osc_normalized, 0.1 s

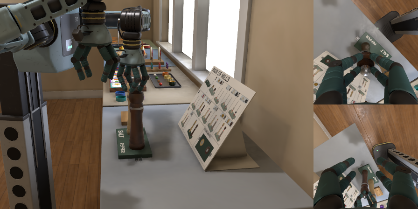R 314 -361 342, 0 0 -100, -98 21 0, 48, tips 18 -32 131, 19 33 131, -19 32 131, -19 -32 131. L 368 -128 247, 0 0 -100, -83 56 1, 13, tips 19 16 130, 19 -13 129, -19 -19 131, -19 18 131. Base. Camera 572 -1211 542, -10 95 -31, 99 11 1

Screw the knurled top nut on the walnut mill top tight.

[0.000, 0.000, 0.000, 0.000, 0.000, 0.000, 0.14, 0.000, 0.000, 0.000, 0.000, 0.000, 0.000, 0.000, 0.000, 0.000, 0.000, 0.000, 0.000, 0.001, 0.001, -0.003, 0.000, 0.000, 0.000, 1.00, 0.000, -0.045, -0.027, 0.000, 0.062, -0.043, 0.000, 0.059, -0.046, 0.000, -0.058, -0.047, 0.000, 0.000, 0.000]
